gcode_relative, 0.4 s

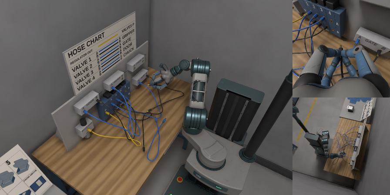R -238 -549 160, 44 -66 -61, -83 -3 -56, 7, tips 0 -12 153, 10 0 153, 0 14 154, -15 0 155. Base. Camera 788 41 1146, -62 -39 -69, -54 84 1

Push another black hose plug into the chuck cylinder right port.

G91 G1 X-39.7 Y-6.1 Z45.6 A-0.5 B-0.7 C-15.1 S0.0
M100 (index) -0.6 0.0 -0.9
M100 (middle) 0.0 -1.0 -0.5
